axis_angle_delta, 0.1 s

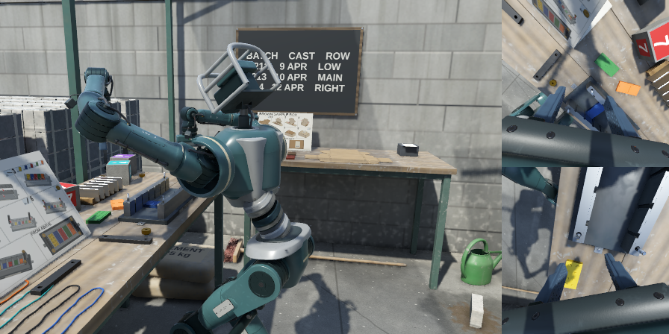R 395 -202 137, 0 0 -100, 71 70 0, 62. L 401 267 278, 0 -1 -100, 79 -62 0, 64. Base. Camera -571 1148 475, 44 -88 -21, -89 -45 2

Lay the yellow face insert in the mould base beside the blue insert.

right position: 0.7 -5.0 -0.1; rotation: -0.03 -0.01 -1.00 12.1
left position: 0.0 0.0 0.0
base: 0.0 0.0 0.0
